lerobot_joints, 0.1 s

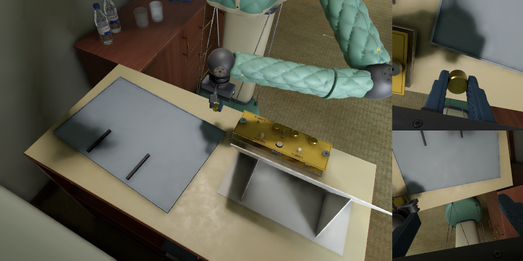R joints 115 35 -94 101 -68 96 -113, 736 -80 1365, 0 0 -100, 0 -100 0, 110. L joints 51 51 -66 123 66 -97 70, 612 198 934, 0 0 -100, 6 -100 0, 26. Torso joints 772. Camera 1184 457 1660, -49 -30 -82, -53 85 1
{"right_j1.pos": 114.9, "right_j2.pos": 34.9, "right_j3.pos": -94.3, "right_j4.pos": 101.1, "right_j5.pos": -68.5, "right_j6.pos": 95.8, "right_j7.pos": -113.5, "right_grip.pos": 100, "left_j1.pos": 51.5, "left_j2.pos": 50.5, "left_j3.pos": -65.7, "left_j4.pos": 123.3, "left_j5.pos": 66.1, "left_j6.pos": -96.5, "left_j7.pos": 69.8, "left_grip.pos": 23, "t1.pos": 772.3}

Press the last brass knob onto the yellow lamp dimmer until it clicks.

{"right_j1.pos": 114.8, "right_j2.pos": 34.9, "right_j3.pos": -94.3, "right_j4.pos": 101.1, "right_j5.pos": -68.5, "right_j6.pos": 95.7, "right_j7.pos": -113.5, "right_grip.pos": 100, "left_j1.pos": 50.0, "left_j2.pos": 57.4, "left_j3.pos": -65.1, "left_j4.pos": 126.1, "left_j5.pos": 67.3, "left_j6.pos": -93.7, "left_j7.pos": 67.1, "left_grip.pos": 0, "t1.pos": 772.9}
